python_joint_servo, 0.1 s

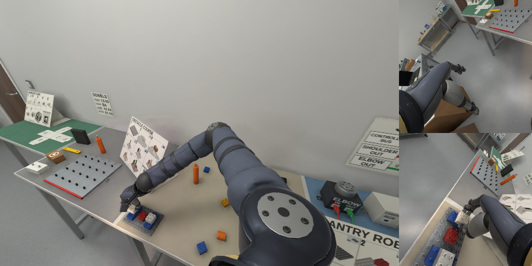R joints 82 50 -117 96 40 -34 66, 575 -243 57, 0 1 -100, 98 22 0, 25, tips 17 29 123, 23 70 125, 7 69 125, -10 43 56, -22 42 51. L joints 87 70 -58 124 76 -92 50, 471 287 399, 0 0 -100, -100 0 0, 96, tips 15 12 123, 23 -106 124, 6 -106 125, -10 -40 67, -21 -39 60. Torso joints 818. Base. Head -56 31. Camera 101 -74 691, 48 -70 -52, -82 -57 0
right.servo_j([1.437, 0.879, -2.038, 1.675, 0.705, -0.586, 1.151])
right.gripper.move(0.025)
right.move_thumb(0.017, 0.029, 0.123)
right.move_index(0.023, 0.070, 0.125)
right.move_middle(0.007, 0.069, 0.125)
right.move_ring(-0.010, 0.043, 0.056)
right.move_little(-0.022, 0.042, 0.051)
left.servo_j([1.526, 1.217, -1.021, 2.165, 1.326, -1.607, 0.881])
left.gripper.move(0.096)
left.move_thumb(0.015, 0.012, 0.123)
left.move_index(0.023, -0.106, 0.124)
left.move_middle(0.006, -0.106, 0.125)
left.move_ring(-0.010, -0.040, 0.067)
left.move_little(-0.021, -0.039, 0.060)
torso.move(0.818)
base.move(0.000, 0.000, 0.000)
head.move(-0.969, 0.544)

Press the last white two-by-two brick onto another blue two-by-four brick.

right.servo_j([1.415, 0.875, -2.030, 1.658, 0.689, -0.567, 1.159])
right.gripper.move(0.011)
right.move_thumb(0.020, 0.062, 0.108)
right.move_index(0.022, 0.051, 0.120)
right.move_middle(0.006, 0.053, 0.119)
right.move_ring(-0.011, 0.043, 0.056)
left.servo_j([1.526, 1.218, -1.021, 2.165, 1.327, -1.606, 0.880])
